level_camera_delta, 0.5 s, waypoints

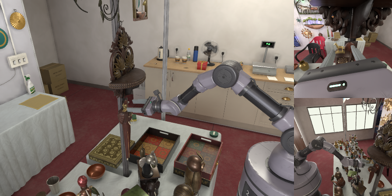R -90 557 1046, -88 20 43, 38 -23 89, 62. Camera 1914, 0 44 90, 100 1 0

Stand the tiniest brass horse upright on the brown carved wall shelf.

R490501497
